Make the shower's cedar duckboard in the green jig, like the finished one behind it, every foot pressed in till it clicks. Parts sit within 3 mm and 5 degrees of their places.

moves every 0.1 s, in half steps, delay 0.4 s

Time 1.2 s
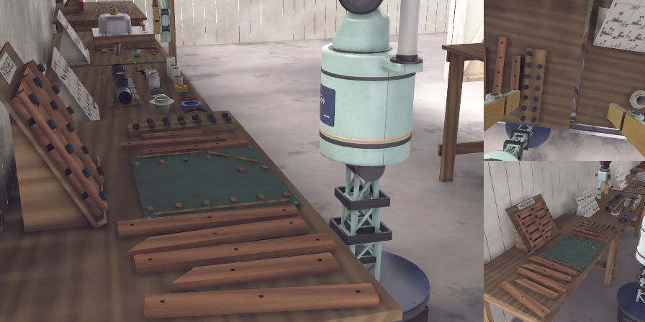C519 R431584802500600500476500597176e502407783

hold
B500505500
B500517500
B500533500
B500545500
B500549500
B500544500
B500532500
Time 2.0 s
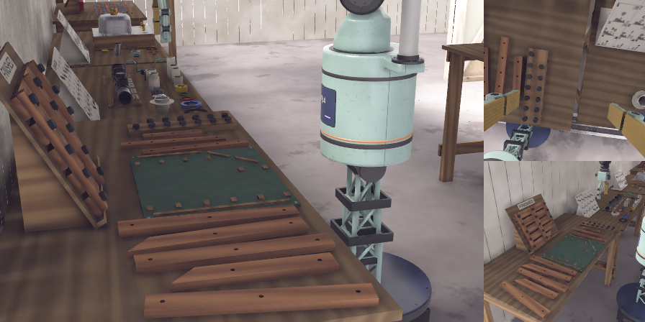C519 R432584797500600499476501597176e503407778

B500515500
hold
hold
hold
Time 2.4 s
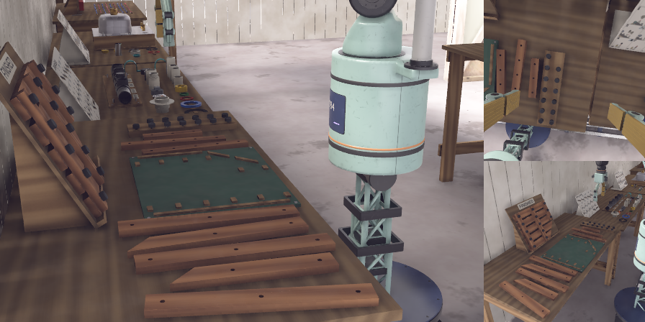C519 R436584779500600500476500597176e507407760

hold
hold
R503500490
R505500477500500500460
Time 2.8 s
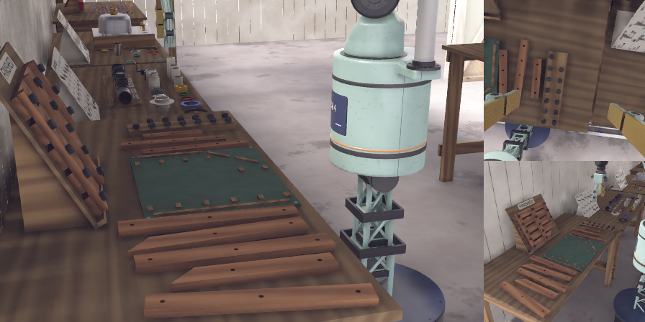C519 R436584778500600500476500597176e507407759

R510500454500500500460
R515500433500500500460
R520500408500500500460
R524498394500500500460
R525500386498500500460
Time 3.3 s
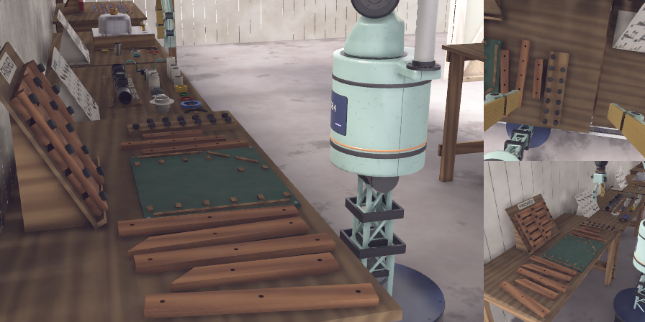C519 R437584775500600500476500597176e508406757

R527500385498500500460
R525500386498500498460
R524500384496500499460
R526500383496500499472
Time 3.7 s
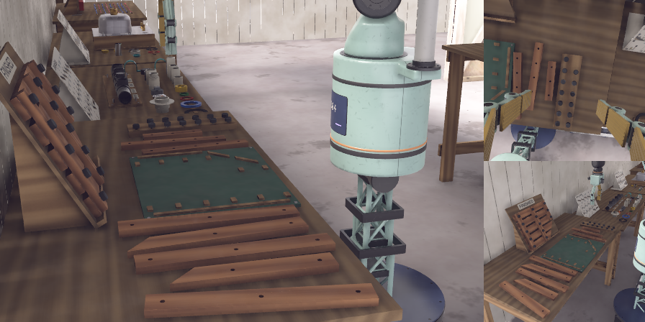C519 R441584756500600501476499597124e510403745

R527500385
R525500386
R525502386
R526502383
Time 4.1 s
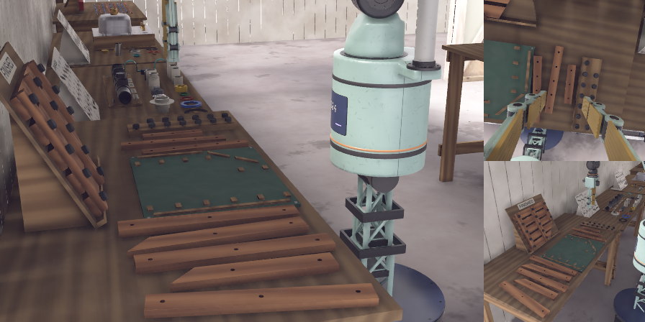C519 R446584733499600502477498597067e513401731

R526500383494502499500
R524500384
R525500386
R524502384
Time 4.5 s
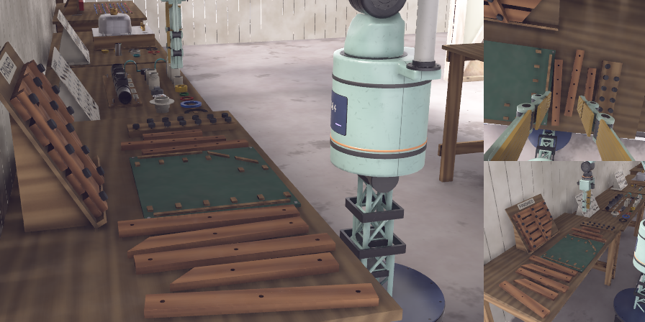C519 R451584709499600503477497597060e516401718

R524502384
R524502384
R526500383
R526500383
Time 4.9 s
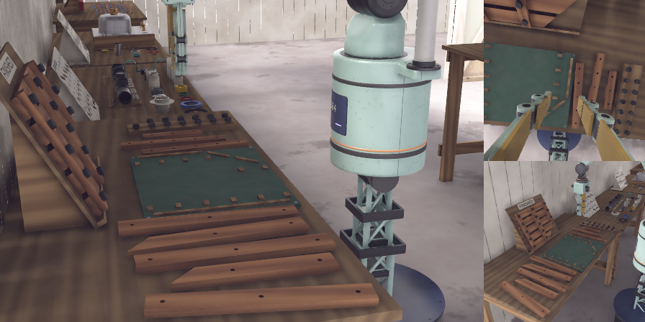C519 R457584686499600502477498597060e519401705

R524500384
R524502384
R524502384
R524500384
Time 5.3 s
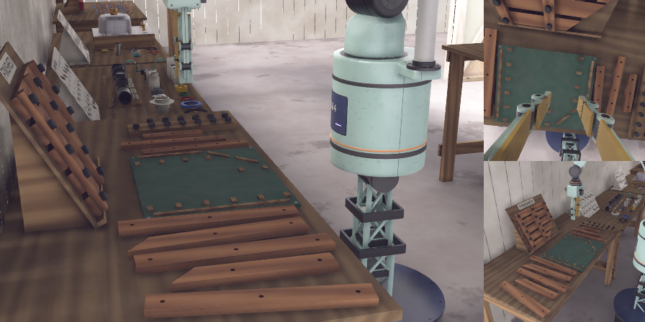C519 R462584662499600502478498597060e522403692

R524500384496502499500
R524502384
R524502384
R524500384
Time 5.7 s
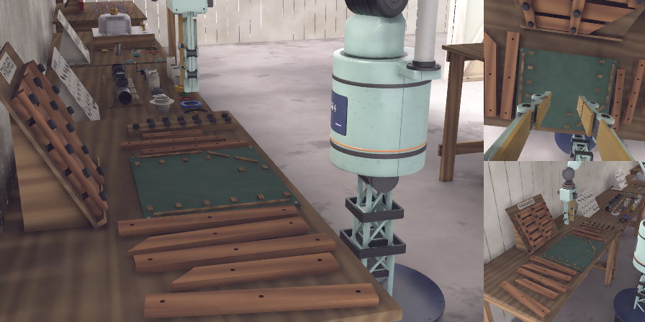C519 R467584638499600502477498597060e525406679

R525500386
R521502388
R520502398
R517508415
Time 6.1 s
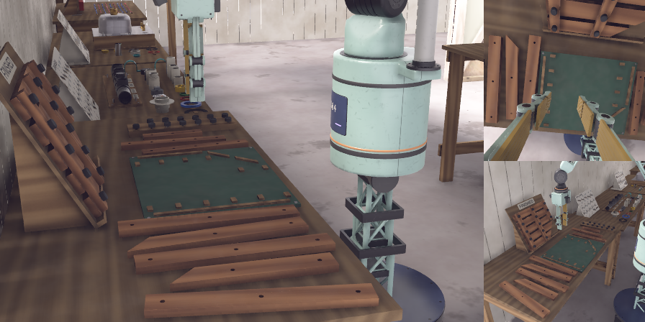C519 R472584615499600502478498598060e527411666

R513514434
R508522455
R504526471
R500524488
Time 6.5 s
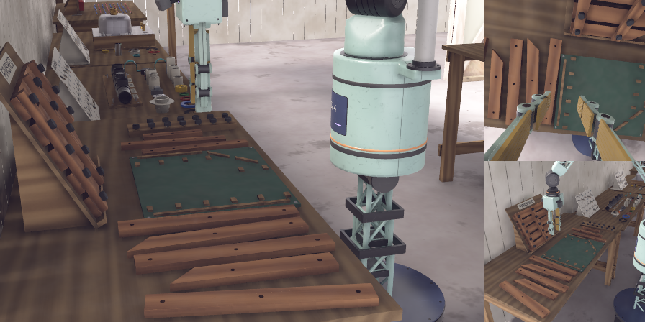C519 R477584593500600502478498598060e530417655

R499518496
R500508502
hold
R498500500
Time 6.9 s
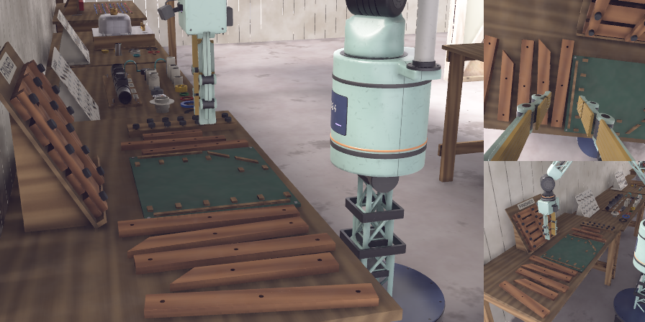C519 R479589585500600502478498598060e529421649

hold
hold
hold
R500502500
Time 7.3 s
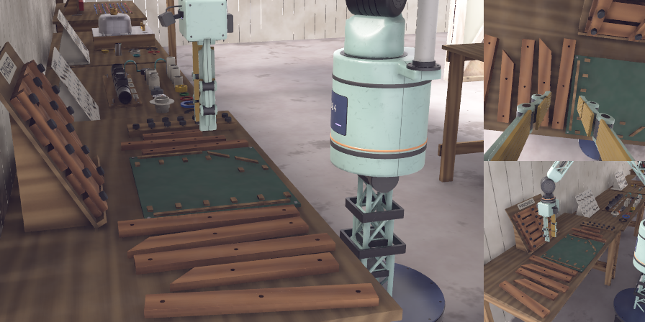C519 R479591585500600500478499598060e528421649

R500510500e500510500
R500522500e500522500
R500534500e500534502
R500542500e500542500
R500552500e498548498
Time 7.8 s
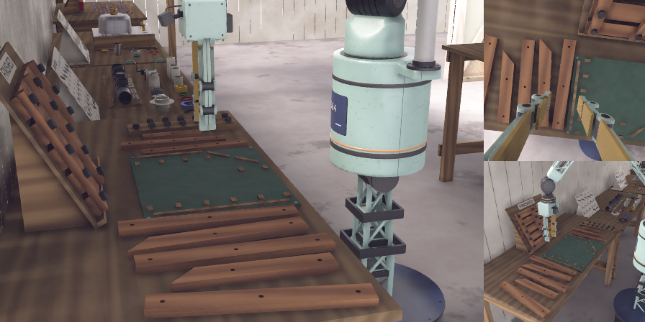C519 R478591585500600500478500598060e528422649

R500554500e497550496
R500552500e498548498
R500546500e500546500
R500544500e500544500
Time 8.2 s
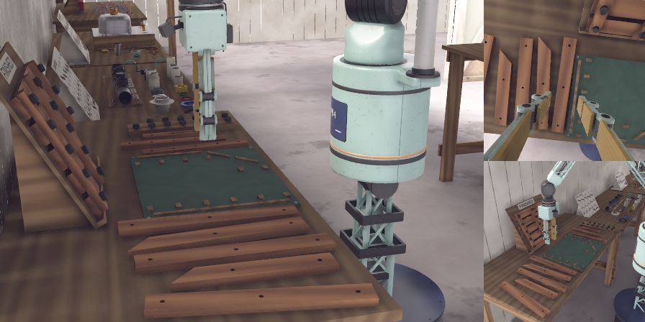C519 R479599585500600500478500598060e528430649

R500546500e500544500
R500542500e500542502
R500542500e500544502
R500544500e500544502
